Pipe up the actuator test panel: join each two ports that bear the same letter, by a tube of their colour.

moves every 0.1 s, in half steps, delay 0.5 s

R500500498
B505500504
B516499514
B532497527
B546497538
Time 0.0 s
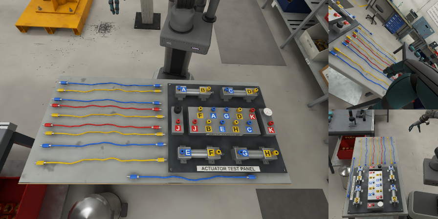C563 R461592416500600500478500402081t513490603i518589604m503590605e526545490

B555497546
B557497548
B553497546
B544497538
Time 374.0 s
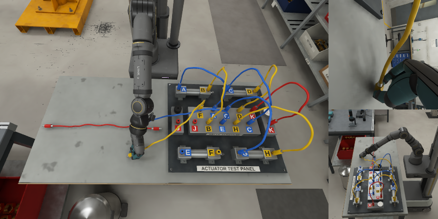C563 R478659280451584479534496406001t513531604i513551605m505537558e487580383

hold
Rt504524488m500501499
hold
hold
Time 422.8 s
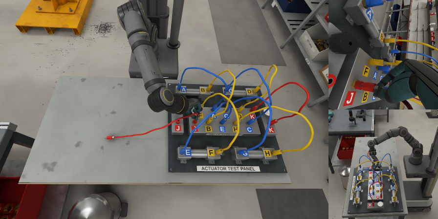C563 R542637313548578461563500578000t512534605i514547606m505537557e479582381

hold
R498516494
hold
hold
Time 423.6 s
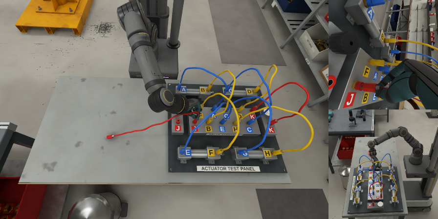C563 R542638314549578461562499578000t510535604i513547605m505537553e479583381

R494524490
R494528490
R496530490
R496532490
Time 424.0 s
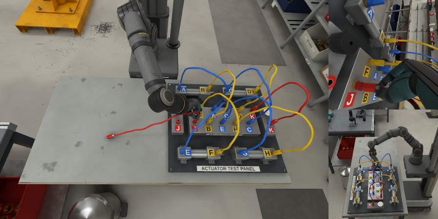C563 R542638314549578461562499578000t510535604i513547605m505537553e479583381

R496534488
R494534488
R492530488
R494512494
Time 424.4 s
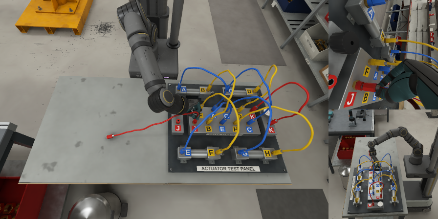C563 R542638313549578461562499578000t510536604i513547605m505537553e479583380

R494498498500502504500
R494490498
R494482500
R494482500
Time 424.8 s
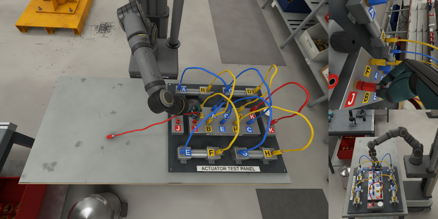C563 R542639313550578461562499578000t509536603i513547605m505537553e479584380

hold
Rm500501499
hold
hold
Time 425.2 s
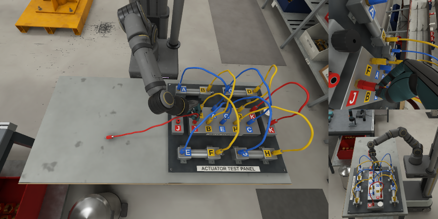C563 R542639312548579462563499578000t511536604i513547605m505537553e479583380

hold
hold
hold
R498498502
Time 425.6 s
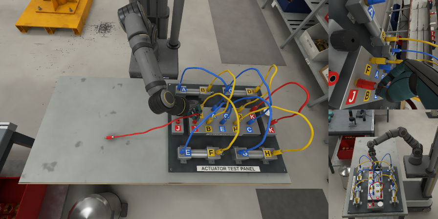C563 R542638312548579461563500578000t511537603i514547605m505537553e479583380

hold
hold
hold
R498498500
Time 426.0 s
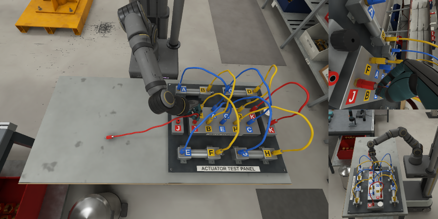C563 R542638312548579461563500578000t511537603i514547605m505538553e479583380

hold
hold
hold
hold
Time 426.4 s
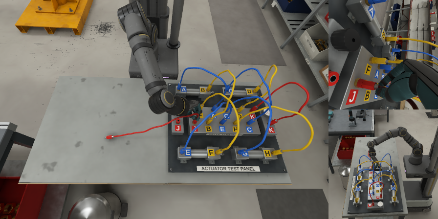C563 R542638312548579461563500578000t511537603i514547605m505538552e479583380

Rt504519491i504479489m500500501
Rt503507496i502489495m500500503
Rt502491500i500503499m500500505
Rt502485501i499509500m500499506
